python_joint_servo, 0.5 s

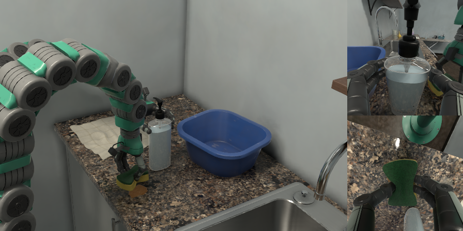R joints -13 3 5 29 -12 19 -86, 466 -143 969, 0 0 -100, -24 97 0, 26, tips 0 -23 145, 12 20 146, -12 19 146. L joints -30 11 33 19 28 24 -25, 618 -86 1070, -3 -98 -18, -100 3 -1, 74, tips 0 49 146, 12 -42 146, -12 -42 146. Camera -149 -1174 1817, 53 71 -47, 81 -59 3
right.servo_j([-0.224, 0.044, 0.090, 0.503, -0.211, 0.334, -1.503])
right.gripper.move(0.026)
right.move_thumb(0.000, -0.023, 0.145)
right.move_index(0.012, 0.020, 0.146)
right.move_middle(-0.012, 0.019, 0.146)
left.servo_j([-0.520, 0.185, 0.572, 0.340, 0.489, 0.416, -0.434])
left.gripper.move(0.074)
left.move_thumb(0.000, 0.049, 0.146)
left.move_index(0.012, -0.042, 0.146)
left.move_middle(-0.012, -0.042, 0.146)

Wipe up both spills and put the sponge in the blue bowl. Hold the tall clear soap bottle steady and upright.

right.servo_j([-0.138, 0.060, 0.107, 0.509, -0.271, 0.314, -1.555])
right.gripper.move(0.011)
right.move_thumb(0.000, -0.012, 0.141)
right.move_index(0.012, 0.011, 0.143)
right.move_middle(-0.012, 0.011, 0.143)
left.servo_j([-0.519, 0.185, 0.572, 0.340, 0.489, 0.416, -0.433])
left.gripper.move(0.059)
left.move_thumb(0.000, 0.036, 0.145)
left.move_index(0.012, -0.030, 0.146)
left.move_middle(-0.012, -0.030, 0.146)
